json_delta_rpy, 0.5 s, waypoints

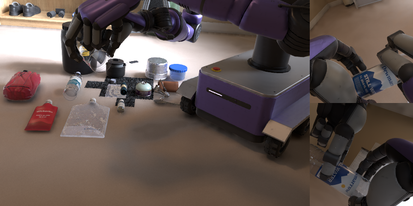R 813 -338 421, 77 -16 -62, 60 -16 79, 60, tips 26 43 217, 41 129 219, 11 129 219, -18 75 98, -39 73 89. L 853 -246 425, -4 -22 -97, -97 26 -2, 88, tips 26 -25 218, 41 -139 220, 11 -139 220, -17 -70 115, -37 -69 104. Camera 1433 587 755, -65 -61 -45, -70 71 7

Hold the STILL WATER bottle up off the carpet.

{"right": {"position": {"x": -0.1, "y": 0.0, "z": 0.1}, "grip": 0.27, "thumb": {"thumb_x": 2.8, "thumb_y": 28.7, "thumb_z": -7.1}, "index": {"index_x": -0.7, "index_y": -14.6, "index_z": -3.2}, "middle": {"middle_x": -0.5, "middle_y": -13.1, "middle_z": -3.3}, "ring": {"ring_x": -0.2, "ring_y": 0.4, "ring_z": -0.6}, "little": {"little_x": 0.7, "little_y": 0.0, "little_z": 0.1}}, "left": {"position": {"x": 0.1, "y": 0.2, "z": 0.2}, "grip": 0.42, "thumb": {"thumb_x": 0.1, "thumb_y": -8.0, "thumb_z": 0.0}, "index": {"index_x": 0.0, "index_y": 9.3, "index_z": 0.0}, "middle": {"middle_x": 0.0, "middle_y": 11.3, "middle_z": 0.0}, "ring": {"ring_x": -0.9, "ring_y": 0.0, "ring_z": -0.1}, "little": {"little_x": 0.5, "little_y": -0.1, "little_z": 0.1}}}
